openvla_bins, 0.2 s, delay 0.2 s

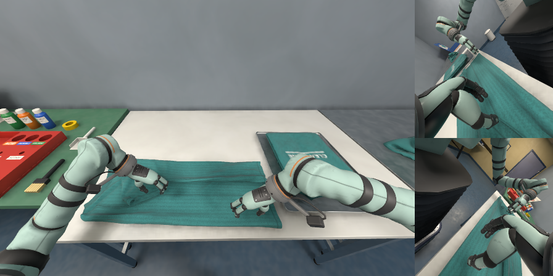R 119 219 408, 0 75 66, -100 0 0, 49, tips 12 9 105, 18 71 105, 3 70 105. L -177 175 465, 0 75 66, -100 0 0, 38, tips 13 -14 104, 18 -65 106, 3 -65 105. Base. Head 0 30. Camera 519, 0 -75 -66

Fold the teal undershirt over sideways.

128 128 128 128 128 128 157 128 128 128 128 128 128 128 128 128 128 128 128 128 128 128 120 128 128 128 128 128 128 128 128 128 136 100 128 128 128
